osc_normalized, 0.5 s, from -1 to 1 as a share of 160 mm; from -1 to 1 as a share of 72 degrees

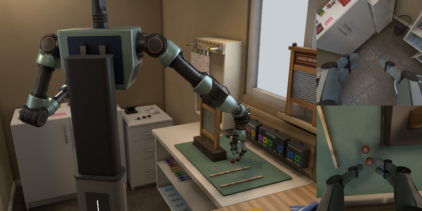R 312 -616 53, 3 2 -100, 87 50 4, 28, tips 0 -23 145, 12 22 147, -12 22 147. L 419 306 242, 60 14 -79, -19 -93 -31, 49, tips 0 33 145, 12 -33 146, -12 -33 146. Base. Camera -1218 -477 803, 94 18 -30, 17 -98 -3

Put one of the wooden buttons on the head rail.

[0.002, -0.002, -0.139, 0.000, 0.000, 0.000, 0.56, 0.000, 0.000, 0.000, 0.000, 0.000, 0.000, 0.000, 0.000, 0.000, 0.000, 0.000, 0.000, 0.000, 0.000, 0.000, 0.22, 0.000, 0.000, 0.000, 0.000, 0.000, 0.000, 0.000, 0.000, 0.000, 0.000, 0.000, 0.000]
